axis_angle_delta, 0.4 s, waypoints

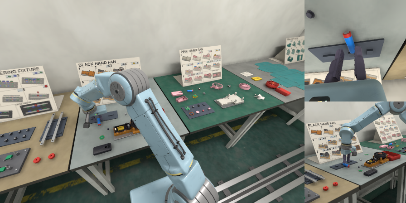R 561 332 44, 13 0 -99, -3 100 0, 24. Base. Camera 20 158 584, 71 -24 -66, -32 -95 0

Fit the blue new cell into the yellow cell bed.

position: -0.1 -0.1 -1.7; rotation: -0.04 -0.96 0.26 3.9
base: 0.0 0.0 0.0
